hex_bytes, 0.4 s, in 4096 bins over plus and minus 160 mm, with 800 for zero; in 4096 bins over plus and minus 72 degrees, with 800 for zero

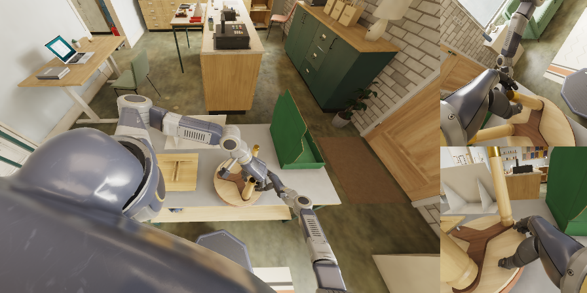R 200 750 303, -67 70 23, 16 -16 97, 84, tips 21 -1 125, 21 98 126, 4 98 125, -10 99 121, -28 99 105. L 123 570 226, 0 100 0, -90 0 44, 32, tips 15 -23 124, 24 -70 125, 6 -70 125, -10 -41 65, -22 -39 60. Base. Head 32 54. Camera 827, -1 82 58, 100 1 0

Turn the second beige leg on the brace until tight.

80080080080080080019680080080080080080080080080080080080080080080080F7F87FF7FF80C3F7A93800800800800800800800800800800800800800800800800800800800800
